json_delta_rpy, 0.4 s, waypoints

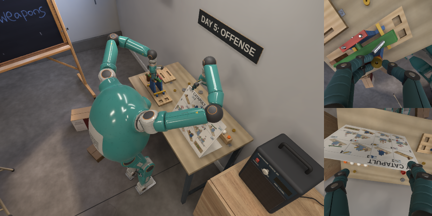R 453 -239 339, 0 0 -100, 0 100 0, 126, tips 0 -75 146, 12 74 147, -12 74 147. L 415 231 177, 2 2 -100, -71 -71 -3, 17, tips 0 17 144, 12 -18 146, -12 -17 146. Base. Camera -309 -760 1204, 42 51 -75, 77 -64 -1

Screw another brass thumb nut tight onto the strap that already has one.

{"right": {"position": {"x": 0.0, "y": -0.2, "z": -0.5}, "index": {"index_x": 0.0, "index_y": -0.1, "index_z": 0.0}, "middle": {"middle_x": 0.0, "middle_y": -0.1, "middle_z": 0.0}}, "left": {"position": {"x": -1.1, "y": -0.2, "z": -0.8}, "rotation": {"roll": 0.1, "pitch": -0.1, "yaw": -25.2}, "grip": 0.02, "thumb": {"thumb_x": 0.0, "thumb_y": -7.6, "thumb_z": -2.3}, "index": {"index_x": 0.0, "index_y": 7.6, "index_z": -2.0}, "middle": {"middle_x": 0.0, "middle_y": 6.1, "middle_z": -1.7}}, "base": {"forward": -0.1, "left": 0.0, "turn_left": 0.0}}
